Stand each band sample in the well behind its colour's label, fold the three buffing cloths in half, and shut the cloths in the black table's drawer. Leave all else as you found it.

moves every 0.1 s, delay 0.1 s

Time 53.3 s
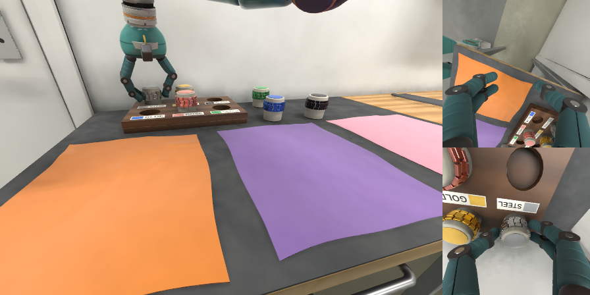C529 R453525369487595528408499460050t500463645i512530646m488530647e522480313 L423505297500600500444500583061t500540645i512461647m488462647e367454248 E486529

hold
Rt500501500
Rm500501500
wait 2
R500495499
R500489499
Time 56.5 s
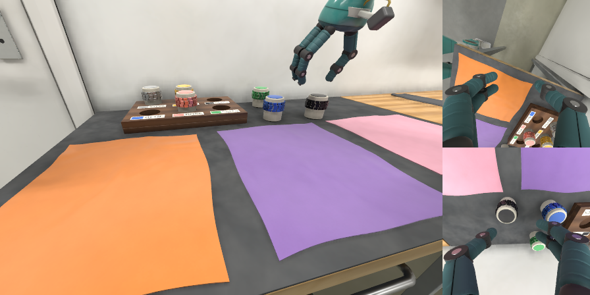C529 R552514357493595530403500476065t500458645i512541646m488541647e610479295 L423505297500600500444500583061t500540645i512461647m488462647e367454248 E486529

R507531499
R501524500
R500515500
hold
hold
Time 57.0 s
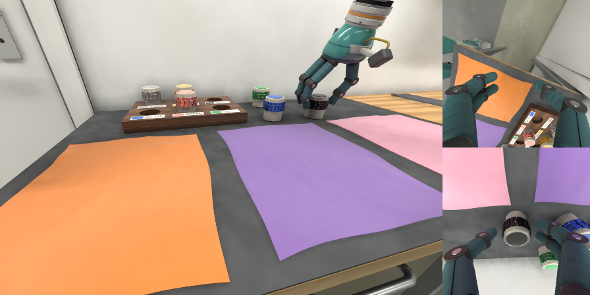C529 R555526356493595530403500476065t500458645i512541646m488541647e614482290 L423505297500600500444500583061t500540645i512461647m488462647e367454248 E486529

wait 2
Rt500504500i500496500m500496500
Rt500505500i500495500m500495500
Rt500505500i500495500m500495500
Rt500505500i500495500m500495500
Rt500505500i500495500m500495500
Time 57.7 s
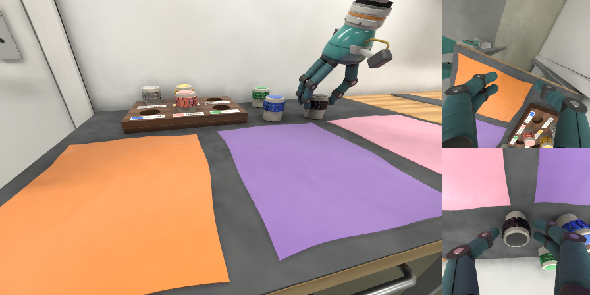C529 R555526356493595530403500476056t500463645i512536646m488536647e614483290 L423505297500600500444500583061t500540645i512461647m488462647e367454248 E486529

R500501500t500505500i500495500m500495500
Rt500505500i500495500m500495500
Rt500505500i500495500m500495500
Rt500505500i500495500m500495500
Rt500499500i500495500m500499500
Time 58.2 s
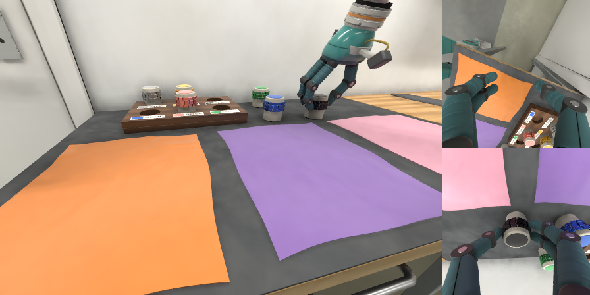C529 R555527356493595530403500476044t500469646i512529646m488531647e614483290 L423505297500600500444500583061t500540645i512461647m488462647e367454248 E486529

Ri500495500
Rt500505499i500498500m500496499
Rt500512497i500496498m500492498
Rt500517496i500493498m500489498
Rt500515496i500492498
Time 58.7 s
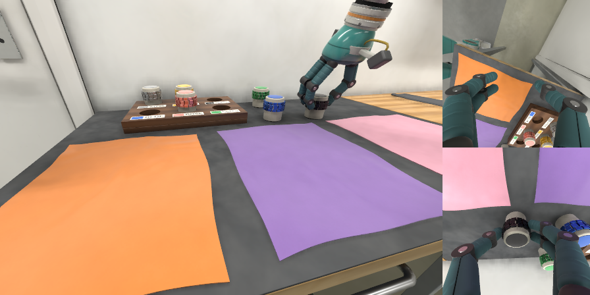C529 R555527356493595530403500476041t500470645i512527646m488530647e614483290 L423505297500600500444500583061t500540645i512461647m488462647e367454248 E486529

Ri500491498
hold
Rm500488497
hold
R500499500
R500495500
R500489500
R500479500
R498470501
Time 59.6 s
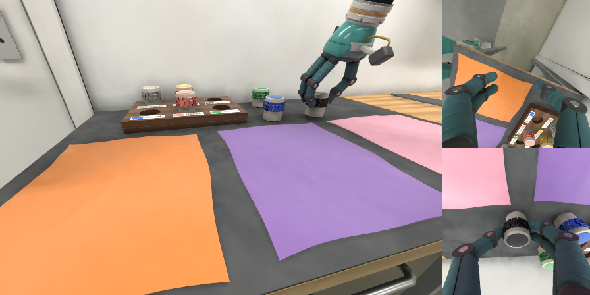C529 R555524356493595530403500476041t500471645i512527646m488530647e614482290 L423505297500600500444500583061t500540645i512461647m488462647e367454248 E486529

R490467504500498500500
R480468507500496500500
R469478510500493500500
R462490513500491500500
R458497514500490500500
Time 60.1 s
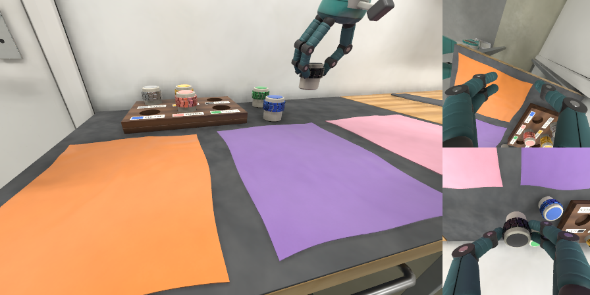C529 R547509359491595530404500471041t500471645i512527646m488530647e607478298 L423505297500600500444500583061t500540645i512461647m488462647e367454248 E486529

R458498514500490500500
R458499513500490500500
R459500514501491500500
R459500514501491501500
R458499514501490501500
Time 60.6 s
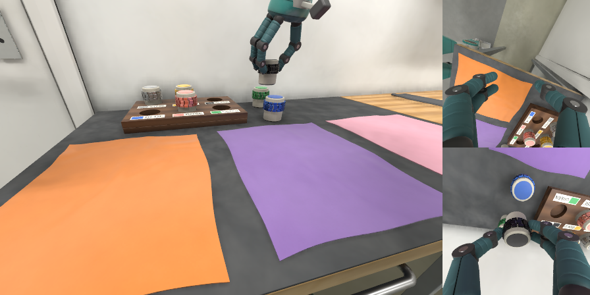C529 R524508367486595527411500454041t500471645i512527646m488530647e588481311 L423505297500600500444500583061t500540645i512461647m488462647e367454248 E486529

R458499513500490500500
R458500513500490500500
R459504513501492500500
R462509512501495500500
R474518509
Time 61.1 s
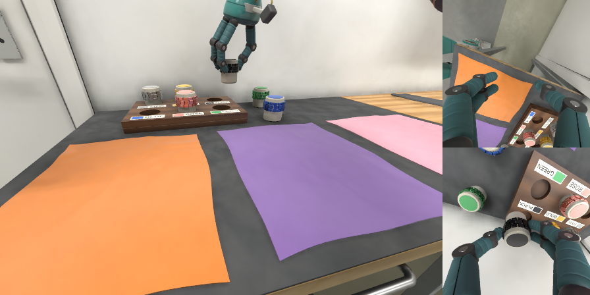C529 R502509375481595524421500439041t500471645i512527646m488530647e567479318 L423505297500600500444500583061t500540645i512461647m488462647e367454248 E486529

R486524505
R495522501500500501500
R498513500
R500506500
hold
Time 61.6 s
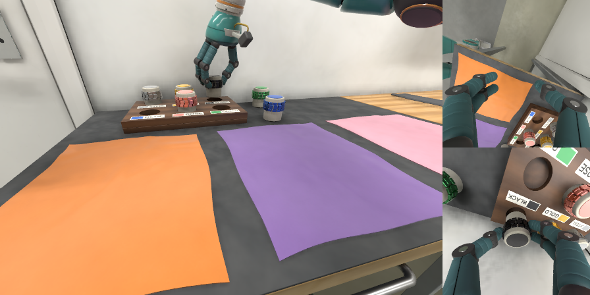C529 R494519378480595524422500437041t500471645i512527646m488530647e560483318 L423504297500600500444500583061t500540645i512461647m488462647e367454248 E486529

hold
hold
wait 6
R500501499
hold
R501502499
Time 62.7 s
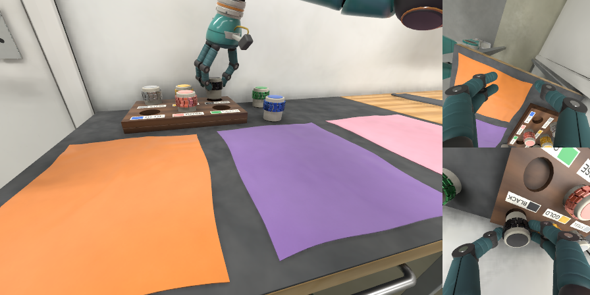C529 R494520377480595524422500437041t500471645i512527646m488530647e561483318 L423505297500600500444500583061t500540645i512461647m488462647e367454248 E486529

hold
R500502500
R500502500
R500504499
R500504500
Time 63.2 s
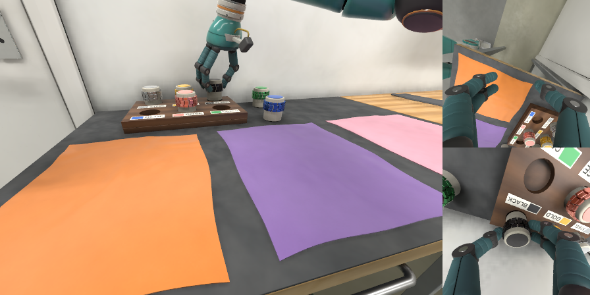C529 R494521377480595524422500437041t500471645i512527646m488530647e561484318 L423505297500600500444500583061t500540645i512461647m488462647e367454248 E486529

R500504500
R500504500
R500504500
R500503500
R500503500
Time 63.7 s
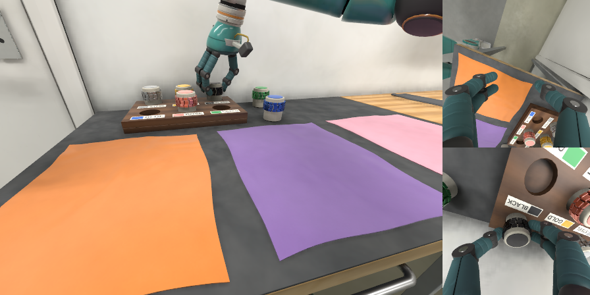C529 R494523377480595524422500437041t500471645i512527646m488530647e561485318 L423505297500600500444500583061t500540645i512461647m488462647e367454248 E486529

R500504500
R500504500
R500504500
R500500500
hold
hold
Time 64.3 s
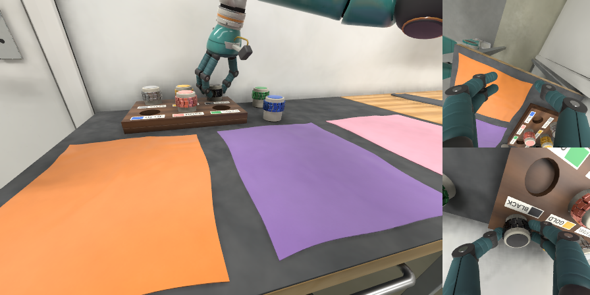C529 R494524377480595524422500437040t500471645i512527646m488530647e561486318 L423505297500600500444500583061t500540645i512461647m488462647e367454248 E486529

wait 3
Rt500511497m500489498
Rt500505499i500496499m500495499
Rt500499500i500501500m500501500
Rt500498500i500502500m500502500
Rt500497500i500503500m500503500
Rt500497500i500504500m500504500
Rt500494500i500507500m500506500
Rm500504500
Rt500496500i500505500
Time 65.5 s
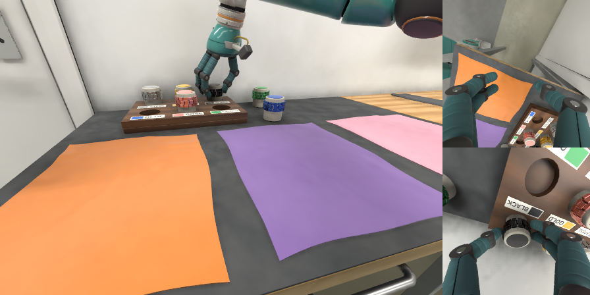C529 R494524377480595524422500437052t500465645i512533646m488535647e561486317 L423505297500600500444500583061t500540645i512461647m488462647e367454248 E486529

hold
hold
hold
R500496500
R500490500
R500481500
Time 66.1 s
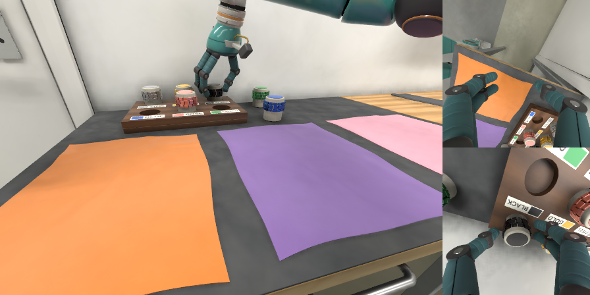C529 R494523377480595524422500437057t500463645i512537646m488537647e561485317 L423505297500600500444500583061t500540645i512461647m488462647e367454248 E486529

R502474500
R512473502
R524476504500501500500
R530486505500505500500
R530496505500510500500t500496500i500504500m500504500
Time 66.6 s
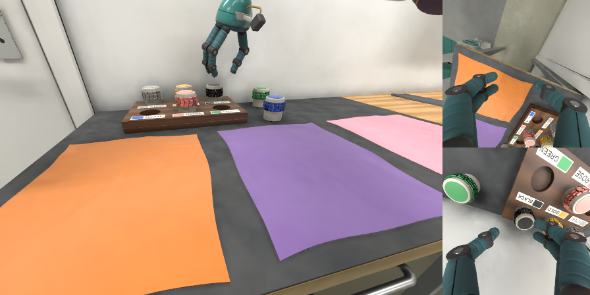C529 R501510378481595524421500439057t500463645i512537646m488537647e564479318 L423505297500600500444500583061t500540645i512461647m488462647e367454248 E486529

R531502505500513499500t500494500i500505500m500505500
R532502505500514499500m500505500
R531503505500514500500
R530506505500512500500t500499500
R528515505500507500500
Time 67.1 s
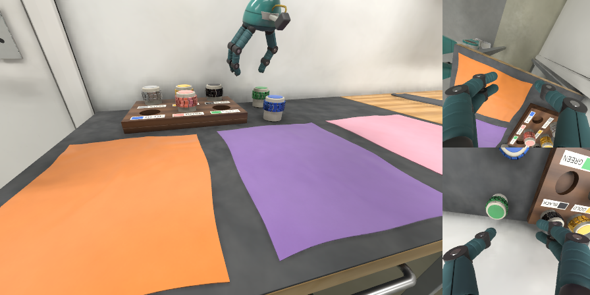C529 R518511381487595529409500459067t500457645i512541646m488541647e575479316 L423505297500600500444500583061t500540645i512461647m488462647e367454248 E486529

R525524504
R515530503
R505529501
R500522500
R499513500
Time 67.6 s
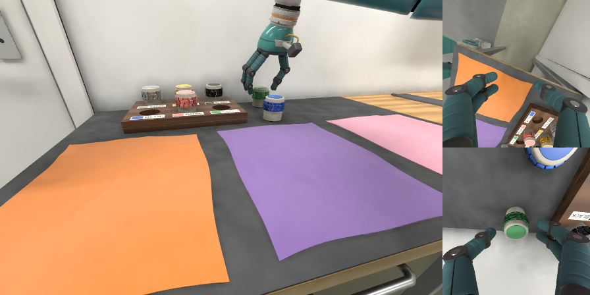C529 R527524382489595529407500463068t500457645i512541646m488542647e582485312 L423505297500600500444500583061t500540645i512461647m488462647e367454248 E486529

R500506500
hold
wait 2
Rt500505500i500495500m500495500
hold
Rt500505500i500495500m500495500
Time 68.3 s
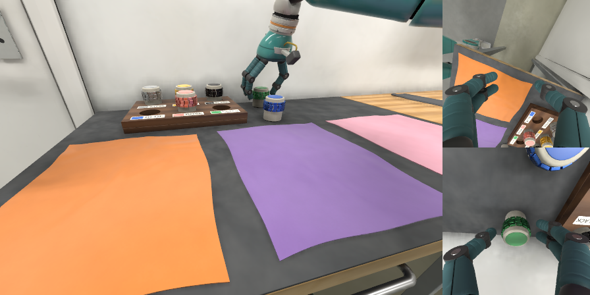C529 R527527382489595529407500463064t500459645i512540646m488540647e583486312 L423505297500600500444500583061t500540645i512461647m488462647e367454248 E486529

Rt500505500i500495500m500495500
Rt500505500i500495500m500495500
Rt500505500i500495500m500495500
Rt500505500i500495500m500495500
Rt500505500i500495500m500495500
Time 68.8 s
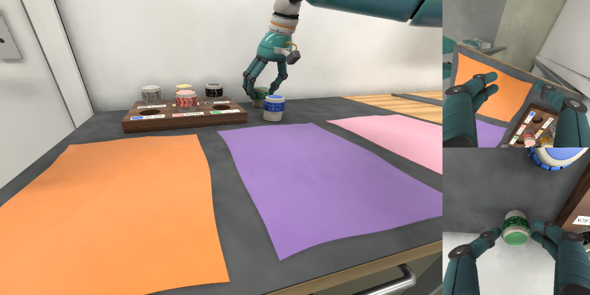C529 R527526382489595529407500463050t500466645i512533646m488533647e583486312 L423505297500600500444500583061t500540645i512461647m488462647e367454248 E486529

Rt500505500i500495500m500495500
Rt500499500i500495500m500495500
Rt500501500i500500501m500499500
Rt500506499i500497500m500496499
Rt500513497i500494498m500494498
Rt500515496i500490497m500491497
Rm500490497
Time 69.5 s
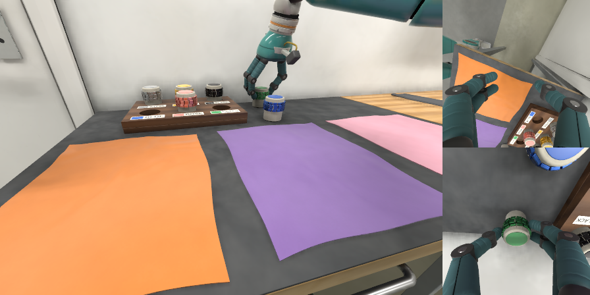C529 R527526382489595529407500463042t500469645i512528647m488529647e583486312 L423505297500600500444500583061t500540645i512461647m488462647e367454248 E486529

Rt500514497i500490498m500489498
hold
hold
R500495500
R500489500
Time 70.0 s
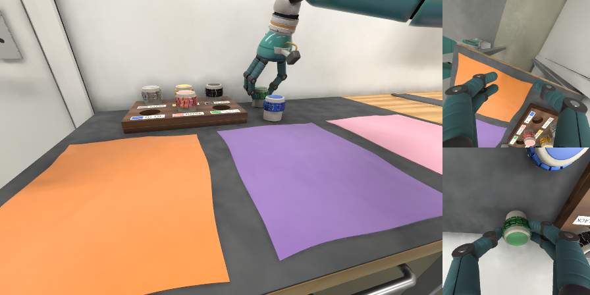C529 R527527382489595529407500463041t500471645i512528646m488529647e583486312 L423505297500600500444500583061t500540645i512461647m488462647e367454248 E486529

R499479499
R497472497499499500500
R488471489499498500500
R478476480500496500500
R473486476500491500500
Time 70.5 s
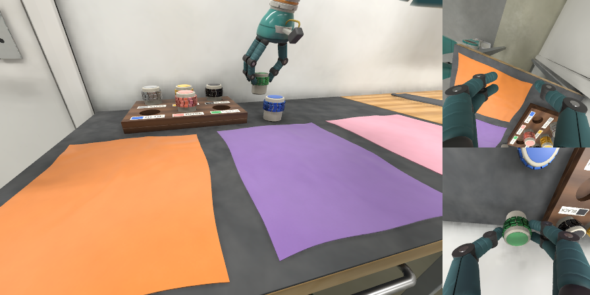C529 R525515380488595528408500461041t500471645i512528646m488529647e581482313 L423504297500600500444500583061t500540645i512461647m488462647e367454248 E486529

R473495475500487500500
R472500475500484500500
R471500474500484500500
R470500474500487500500
R471502474500490500500
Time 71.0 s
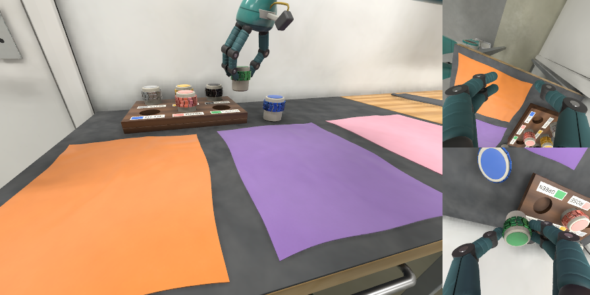C529 R509512367482595525419500441041t500471645i512528647m488529647e578482315 L423505297500600500444500583061t500540645i512461647m488462647e367454248 E486529

R478510480499495501500
R486517487
R493518494
R498512498
R500506500
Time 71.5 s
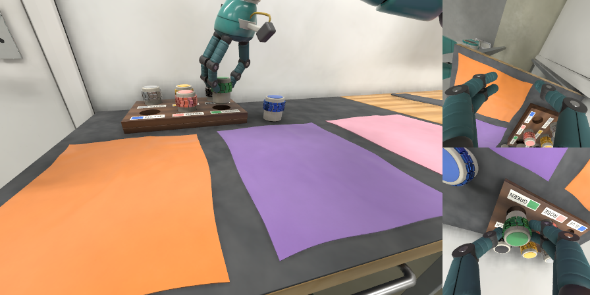C529 R498518358479595523425499434041t500471645i512528647m488529647e574486315 L423505297500600500444500583061t500540645i512461647m488462647e367454248 E486529

hold
hold
R500500500
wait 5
R500500500
R500501500
R500502500
R500502500
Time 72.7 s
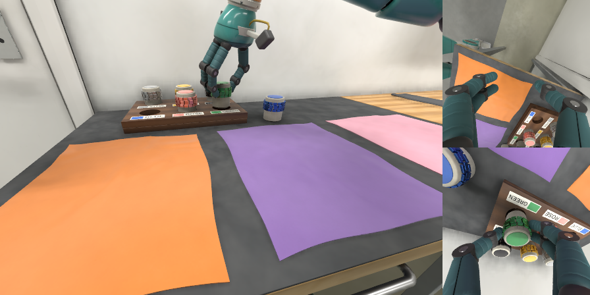C529 R498520358479595523425499434041t500471645i512528647m488529647e574487314 L423505297500600500444500583061t500540645i512461647m488462647e367454248 E486529

R500502500
R500502500
R500503500
R500503500
R500504500
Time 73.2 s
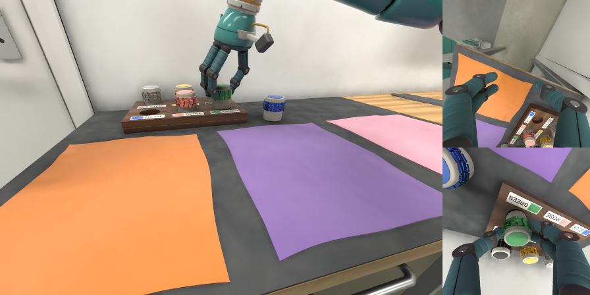C529 R498521358479595522425499434041t500471645i512528647m488529647e574488314 L423505297500600500444500583061t500540645i512461647m488462647e367454248 E486529

R500504500
R500504500
R500503500
R500503500
R500504500
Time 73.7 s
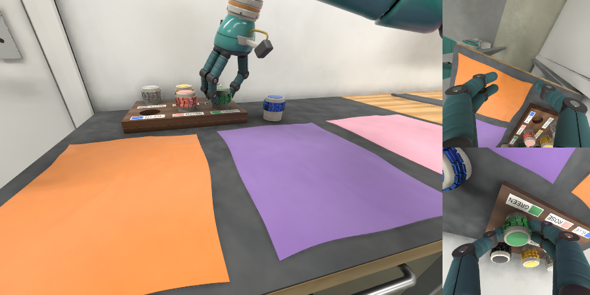C529 R498523358479595522425499434041t500471645i512528647m488529647e574489314 L423505297500600500444500583061t500540645i512461647m488462647e367454248 E486529

R500504500
R500505500
R500500500
hold
hold
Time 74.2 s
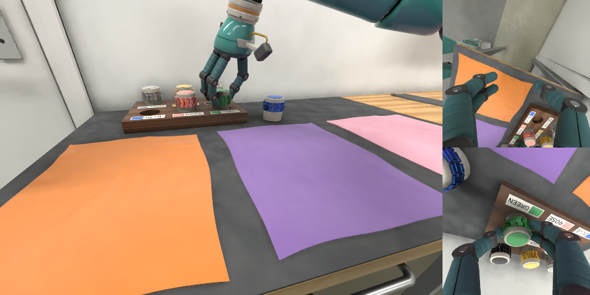C529 R498524358479595523425499434041t500471645i512528647m488529647e574490314 L423505297500600500444500583061t500540645i512461647m488462647e367454248 E486529

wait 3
Rt500507498i500495499m500494499
Rt500499500i500499500m500499500
Rt500498500i500502500m500501500
R501500500t500498500i500503500m500503500
Rt500497500i500504500m500504500
Rt500493500i500507500m500507500
Rt500494500
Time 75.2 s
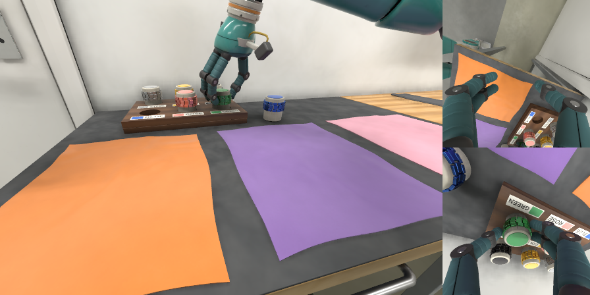C529 R498524358479595522425499434047t500468645i512531647m488532647e574489314 L423505297500600500444500583061t500540645i512461647m488462647e367454248 E486529

Rm500504500
Rm500501500
hold
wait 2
R500495500
R499489500
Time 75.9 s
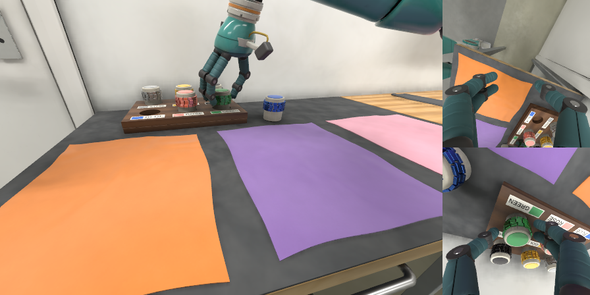C529 R498524358479595522425499434058t500462645i512537647m488537647e574489314 L423505297500600500444500583061t500540645i512461647m488462647e367454248 E486529

R500479500
R503472499
R516473498
R530480496500502500500
R536490495501508500500
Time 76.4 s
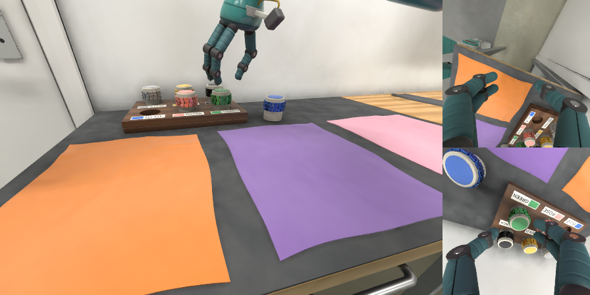C529 R503512357479595523425499434058t500462645i512537647m488537647e576484315 L423505297500600500444500583061t500540645i512461647m488462647e367454248 E486529

R535499495500514499500t500496500i500504500m500504500
R532503495500516499500t500495500i500505500m500505500
R531505496500515500500i500505500
R533513496500510500500
R531522496
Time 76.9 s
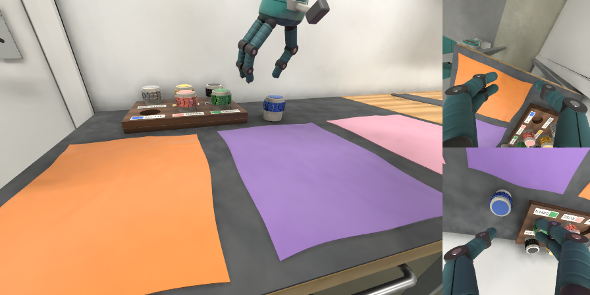C529 R521512354486595528411500454066t500458645i512541647m488541647e591483309 L423505297500600500444500583061t500540645i512461647m488462647e367454248 E486529

R520529497499501500500
R507531499
R500525500
R500515500
R500507500
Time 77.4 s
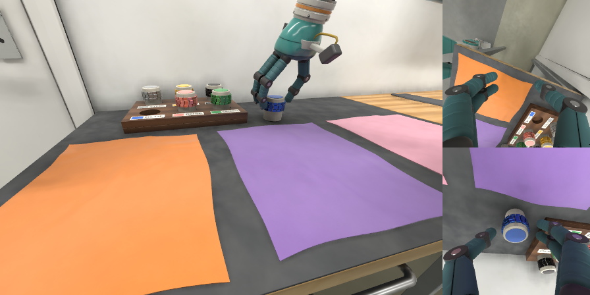C529 R528526353486595528410500456067t500457645i512542647m488542647e599488302 L423505297500600500444500583061t500540645i512461647m488462647e367454248 E486529

R500502500
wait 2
Rt500505500i500495500m500495500
hold
Rt500505500i500495500m500495500
Rt500505500i500495500m500495500
Rt500505500i500495500m500495500
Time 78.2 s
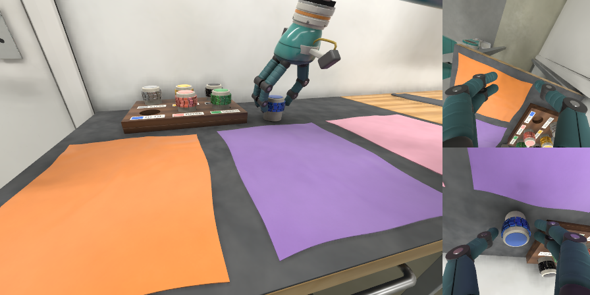C529 R528527353486595528410500456059t500462645i512538647m488537647e599489302 L423505297500600500444500583061t500540645i512461647m488462647e367454248 E486529

Rt500505500i500495500m500495500
Rt500505500i500495500m500495500
Rt500505500i500495500m500495500
Rt500502500i500495500m500494500
Rt500499500i500495500m500494500
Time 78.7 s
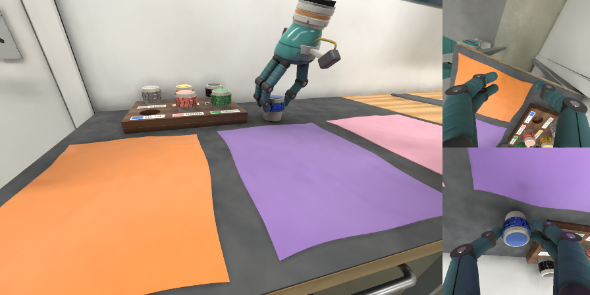C529 R528527353486595528410500456046t500468646i512531647m488531647e599489302 L423505297500600500444500583061t500540645i512461647m488462647e367454248 E486529

Ri500495500m500499500
Ri500495500
Ri500495500
Rt500504499i500498499m500496499
Rt500510498i500495498m500492498
Rt500515496i500492497m500489497
Ri500490497
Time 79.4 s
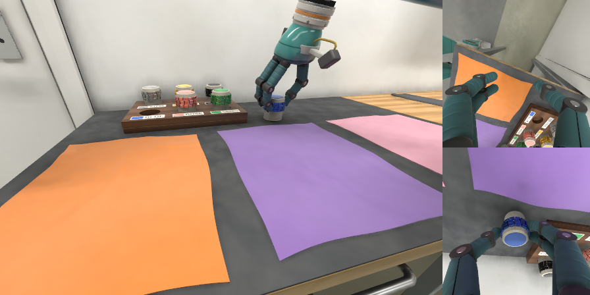C529 R528527353486595528410500456042t500468645i512525646m488527647e599489302 L423505297500600500444500583061t500540645i512461647m488462647e367454248 E486529

Rt500514497m500489498
hold
hold
R500495500m500489497
R500489500
R500479500
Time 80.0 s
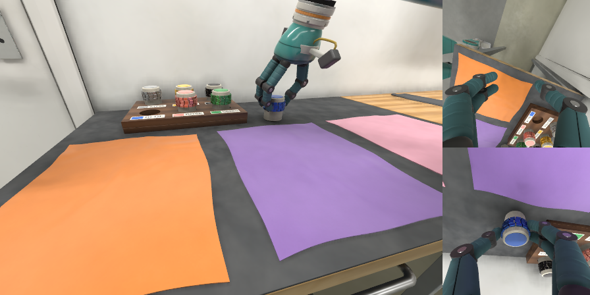C529 R528526353486595528410500456040t500469645i512525646m488527647e599488302 L423505297500600500444500583061t500540645i512461647m488462647e367454248 E486529

R499471499
R492465499
R483465499500499499500
R472475498500498499500
R463485497500497500500
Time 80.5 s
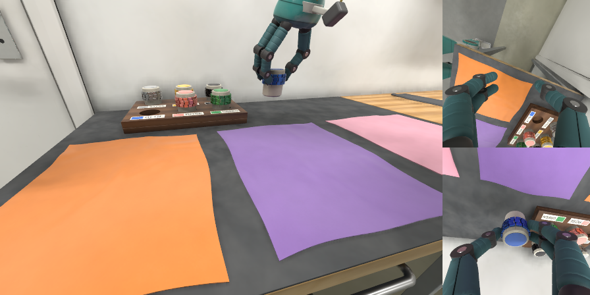C529 R525510353486595528411500455040t500469645i512525646m488527647e595482307 L423504297500600500444500583061t500540645i512461647m488462647e367454248 E486529

R458493497500497500500
R457498496501496500500e468491515
R456500496501496500500e469490513
R457499497500497500500e465495512
R456500496500497500500e461499510
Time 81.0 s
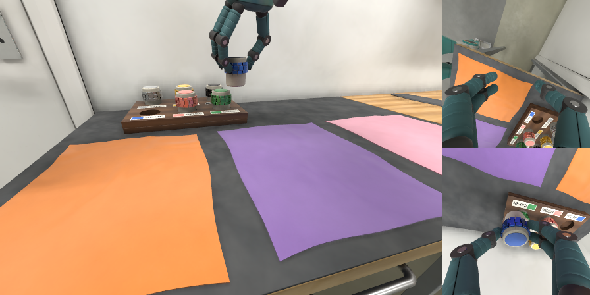C529 R503507351485595527413501450040t500469645i512525646m488527647e577479315 L423505297500600500444500583061t500540645i512461647m488462647e367454248 E486529

R456500496500497500500
R456499496500497501500
R456500496500496501500
R457500496500496500500
R457501496500497500500
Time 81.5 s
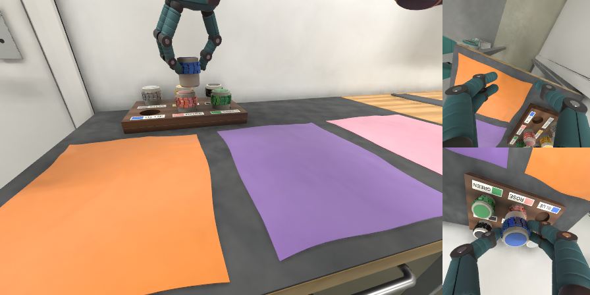C529 R478507350483595526417500445040t500469645i512525646m488527647e555478319 L423505297500600500444500583061t500540645i512461647m488462647e367454248 E486529

R459507496500498501500
R464515497
R476523498501499500500
R488526499
R496522500500500501500
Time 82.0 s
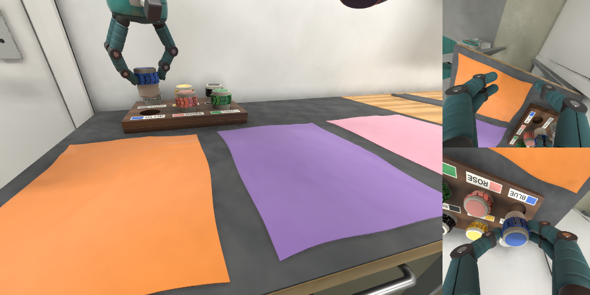C529 R458513349483595526419501442040t500469645i512525646m488527647e538478318 L423505297500600500444500583061t500540645i512461647m488462647e367454248 E486529

R499514500
hold
hold
hold
hold
